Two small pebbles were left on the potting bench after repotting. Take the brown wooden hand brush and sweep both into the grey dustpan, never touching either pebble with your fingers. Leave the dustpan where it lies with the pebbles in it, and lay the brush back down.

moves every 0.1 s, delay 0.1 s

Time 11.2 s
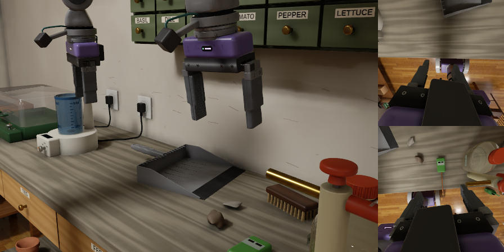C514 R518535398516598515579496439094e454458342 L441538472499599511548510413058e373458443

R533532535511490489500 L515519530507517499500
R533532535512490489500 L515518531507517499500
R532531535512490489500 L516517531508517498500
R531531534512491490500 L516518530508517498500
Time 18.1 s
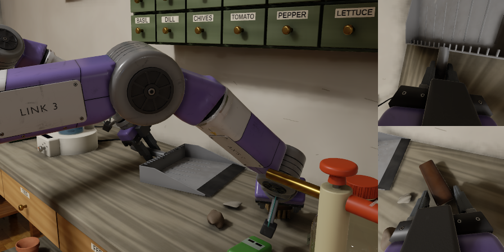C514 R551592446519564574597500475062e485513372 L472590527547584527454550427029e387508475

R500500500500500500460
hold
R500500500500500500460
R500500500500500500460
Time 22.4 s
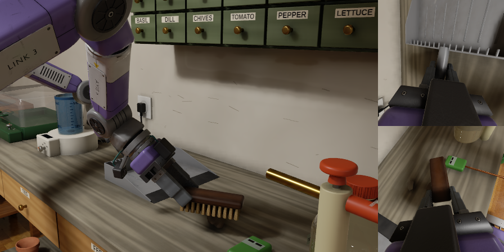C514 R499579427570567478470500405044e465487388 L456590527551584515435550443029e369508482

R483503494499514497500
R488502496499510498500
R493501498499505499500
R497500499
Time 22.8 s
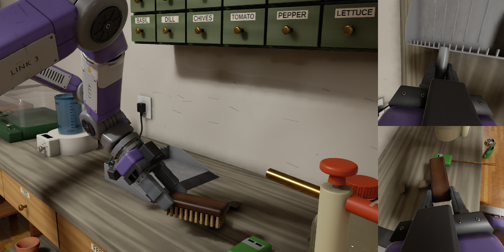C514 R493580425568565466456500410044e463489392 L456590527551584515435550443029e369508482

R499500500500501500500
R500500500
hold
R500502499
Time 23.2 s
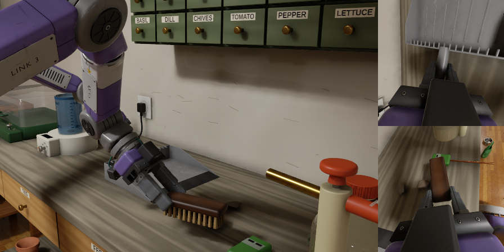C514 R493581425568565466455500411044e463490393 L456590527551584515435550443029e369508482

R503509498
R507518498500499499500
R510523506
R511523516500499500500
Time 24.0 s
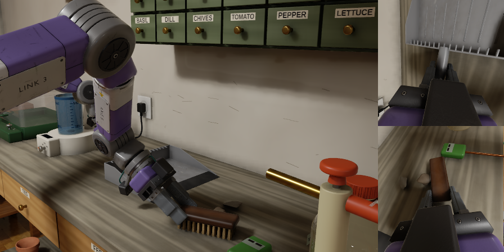C514 R501591434573565478471500404044e465499397 L456590527551584515435550443029e369508482

R509499511500481500500
R508500511500481500500
R507500512500481500500
R506500512500481500500
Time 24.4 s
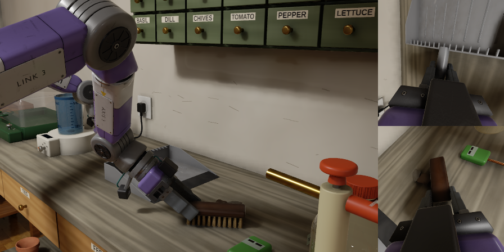C514 R504591439576565497496500400044e466496393 L456590527551584515435550443029e369508482

R505499513500481500500
R504499513500480500500
R503499514501481500500
R503500514501481500500
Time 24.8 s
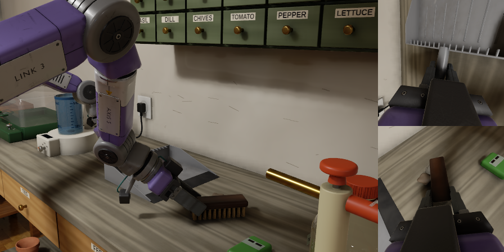C514 R506591444574565519525500403044e468493389 L456590527551584515435550443029e369508482

R501500515500481500500
R500499514500481500500
R499500514500481500500e509500487
R498500514500481500500
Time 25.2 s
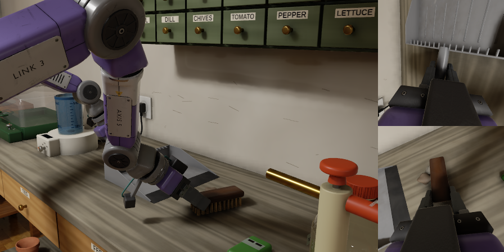C514 R507591450565565539552500414044e471492384 L456590527551584515435550443029e369508482

R497499515500482499500
R493499516500483499500
R487500519501489500500
R482500521501495500500
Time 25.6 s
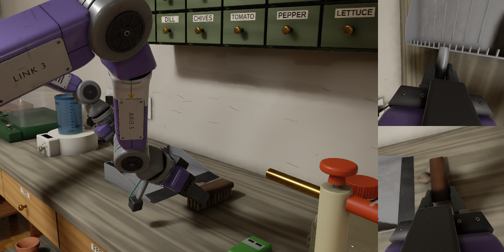C514 R504591458555565553570500428044e473493382 L456589527551584515435550443029e369508482

R482500519500498500500
R487499513500499500500
R493496507
R494493505
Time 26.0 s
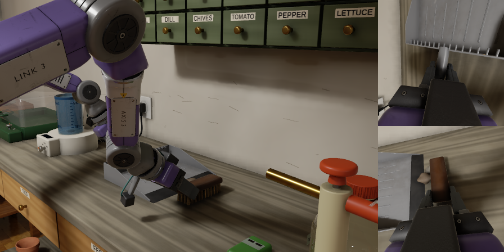C514 R499591463555564553570499429044e469493387 L455589528551585516435550443029e369507482

R494491505
R493490506
R492490507
R493490507
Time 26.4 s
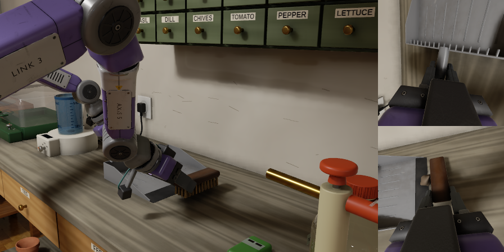C514 R497586465555564554571499429044e468490387 L455589528551585516435550443029e369507482

R493492507
R493493506
R498492502
R504492497
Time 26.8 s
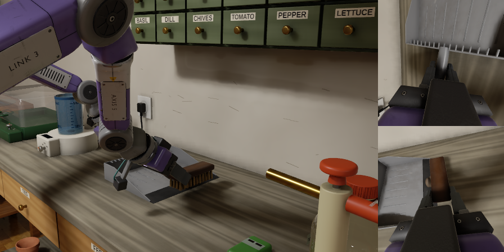C514 R494583467553565554571500430044e465487387 L456590527551585515435550443029e369508482

R511499489
R515508484
R512516487e514513492
R506520493
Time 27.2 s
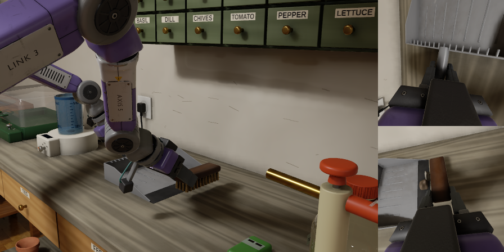C514 R499586462553565554571500430044e469489384 L456590527551585515435550443029e369508482

R501517499
R498511503
R494506506
R492501508
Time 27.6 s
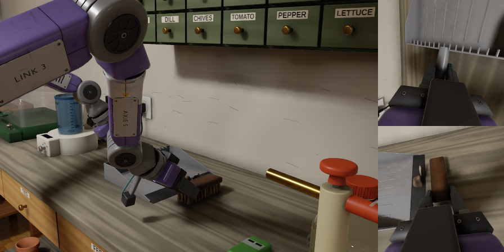C514 R498591463553565554571500430044e470493386 L456590527551585515435550443029e369508482

R494497506
R497494503
R498491501
R498491502
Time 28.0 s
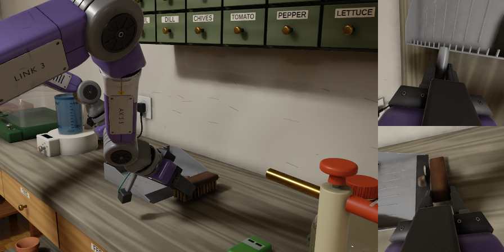C514 R497589465553565554571500430044e469492387 L456590527551585515435550443029e369508482

R497491503
R496491505
R494493506
R493494507
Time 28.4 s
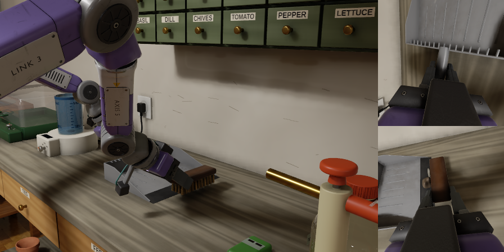C514 R495586467554565554571500430044e467489388 L456590527551585515435550443029e369508482

R492496508
R491496509
R495494505
R502490498
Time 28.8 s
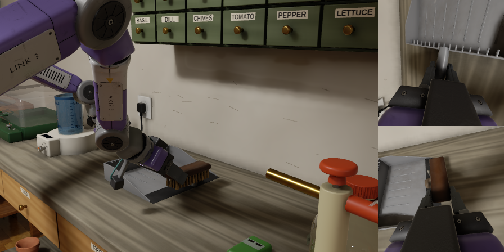C514 R492584470554565554571500430044e464488390 L456590527551585515435550443029e369508482

R511492489
R518496481
R521502479
R520505480e515503483
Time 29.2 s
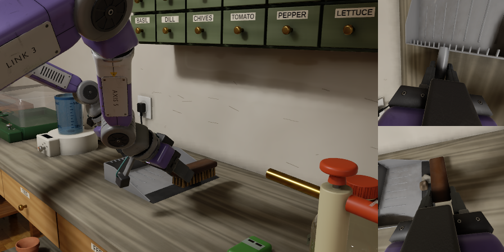C514 R499582462553565554571500430044e467486384 L456590527551585515435550443029e369508482

R512504487
hold
hold
hold
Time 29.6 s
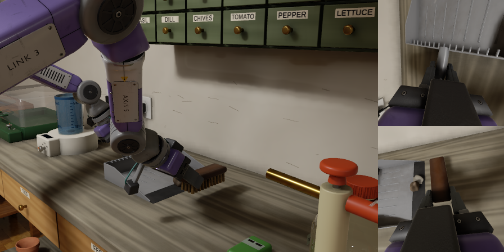C514 R501583460553565554571500430044e470487381 L456590527551585515435550443029e369508482

R496509500
R492518502
R488520507
R486515514
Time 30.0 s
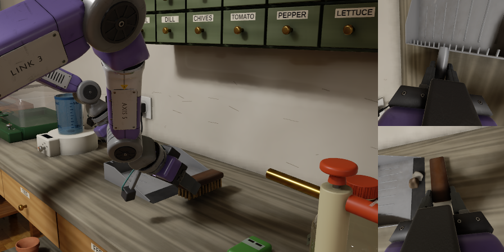C514 R498590462553565554571500430044e471491384 L456590527551585515435550443029e369507482

R480507520
R476500524
R473495527
R471495528e483503520
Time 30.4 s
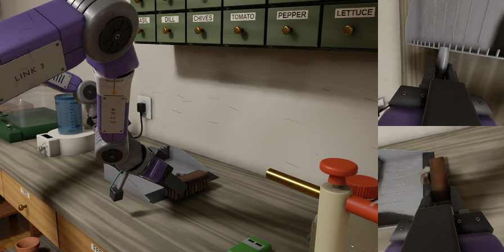C514 R487590472554565554571500430044e465493393 L456590527551585515435550443029e369507482

R470496529
R471499529
R473499528
R476498524
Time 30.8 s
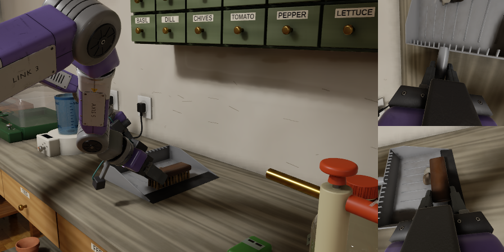C514 R476589483554565554571500430044e456496402 L456590527551585515435550443029e369507482

R489492511
R503484497
R515474485
R520468480
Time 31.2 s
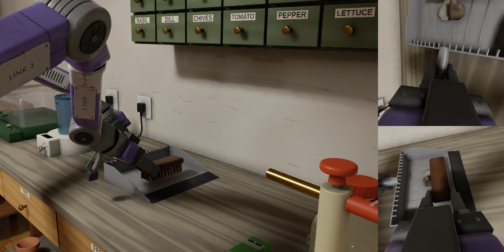C514 R476583484553565555571500430044e455491400 L456590527551585515435550443029e369508482

R516473483
R510483490e506488485
R505492496
hold
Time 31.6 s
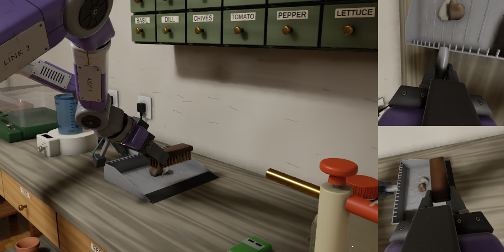C514 R481575479553565554571500430044e458485393 L456590527551585515435550443029e369508482

hold
hold
R507499497500498500500 L502497500
R514498493499495501500 L504495500501499499500
R526497488497491503500 L506493499500497499500
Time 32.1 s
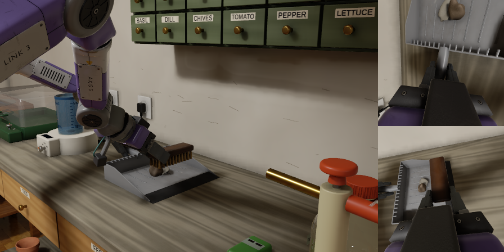C514 R483574478552565555573500432044e459484391 L456589527551585516434550443029e370507481

R536496483495487504500 L509493498499496499500
R543496480494485504500 L513492497499495498500
R545497478494484504500 L515493497499494498500
R541496481495485503500 L515495496498494498500
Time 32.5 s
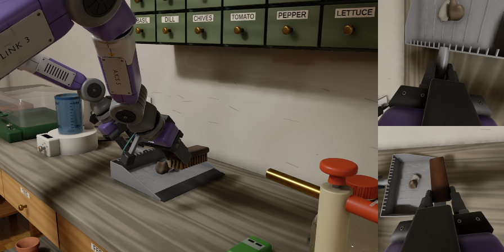C514 R501573469535573559586499450044e464480382 L462586527550584520440551439029e375504479

R536495484497487502500 L514499496498494498500
R535497485497487500500e495504511 L514501497499494498500
R539503481498487498500e513514500 L515502497499494498500
R542508480501486495500e528522487 L515504496499494498500
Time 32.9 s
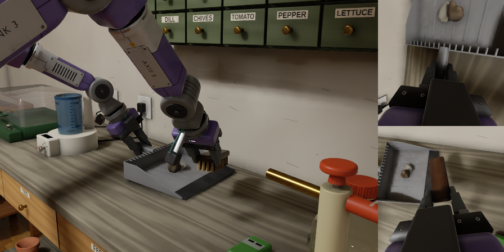C514 R515572463523576561594498466044e463481385 L467587526549584524445551434029e382504477

R544513479504485493500 L510505498499496499500
R542514481506485493500 L505506499499498499500
R542514481506485493500 L502505500501499499500
R540514482506486493500 L502503500
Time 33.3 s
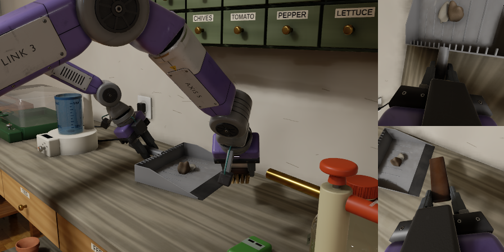C514 R534578455515571569599491488044e477496376 L471589525549584524450550429029e385506476

R537516483506487494500 L501502500
R530518487505489496500 L500502500501499501500
R519520494504493497500 L500501501
R510519499502497498500
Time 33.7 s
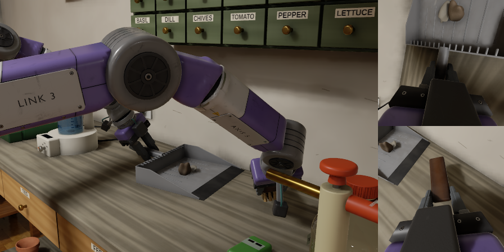C514 R549586448506564576598483506044e485516373 L471590525549584524450550429029e385507476

R505514501 L500500501502500500500
R502509501
R500505501
hold
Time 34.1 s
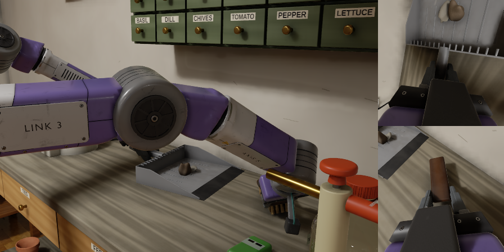C514 R550591449506564577598482507044e485522373 L471590525549584525450550429029e385507476

hold
R500500500499500500528 L500500501501500500531
hold
hold
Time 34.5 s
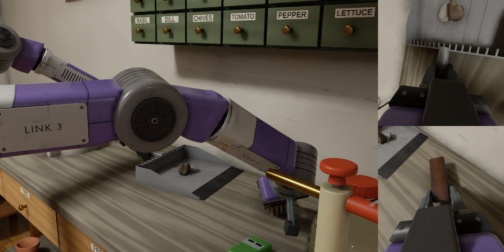C514 R550591449506564577598482506044e485522373 L471590525549584525450550429036e385507476

R500501500
hold
hold
R500499500
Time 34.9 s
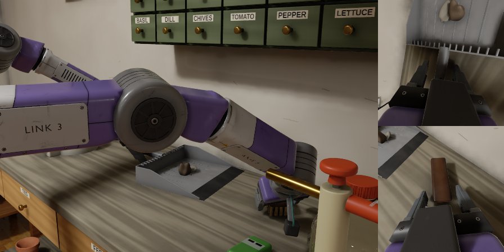C514 R550591449506564577598482507072e485522373 L471590525549584525450550429060e386507476

R499495499 L498497499
R497491498 L496492498
R493482497 L492482496
R488474496500501500500 L488473494
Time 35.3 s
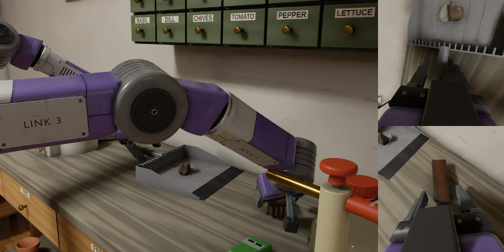C514 R548586448507564577598482506072e485516372 L469585523549584526450551430060e384502475

R482468495500503500500e493450491 L483466491
R474468496500504500500e488446490 L480463488
R472471497500505500500e485451489 L480463487
R472475497500505501500 L481467487
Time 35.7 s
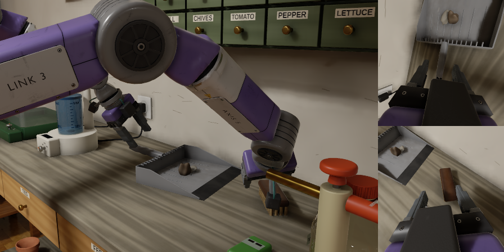C514 R539574446511563576598482500072e481494367 L462571519549583526451551429060e375487472

R480483497500504501500 L487477491
R489490499 L493487496
R496498500 L498496499
R499500501 L500499500
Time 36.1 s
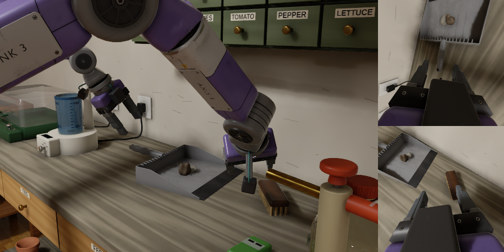C514 R533569446514564576598483497072e478486364 L458564517549584526450550429060e370481469

hold
hold
hold
hold
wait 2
